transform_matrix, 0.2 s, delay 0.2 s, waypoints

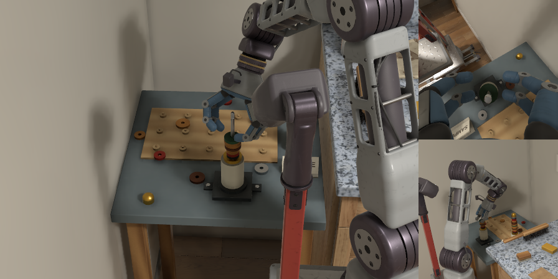R 599 318 161, -49 29 -82, 50 87 0, 47, tips 19 -31 131, 18 31 131, -18 32 131, -18 -31 131. Camera -563 249 1118, 77 7 -64, 8 -100 -2
matrix: -0.712 0.499 -0.494 0.599 0.409 0.867 0.285 0.318 0.571 0.001 -0.821 0.161; gripper: 0.047; thumb: 0.019 -0.031 0.131; index: 0.018 0.031 0.131; middle: -0.018 0.032 0.131; ring: -0.018 -0.031 0.131

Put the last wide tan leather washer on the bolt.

matrix: -0.712 0.499 -0.494 0.617 0.409 0.867 0.285 0.311 0.571 0.001 -0.821 0.183; gripper: 0.046; middle: -0.018 0.033 0.131; ring: -0.018 -0.032 0.131
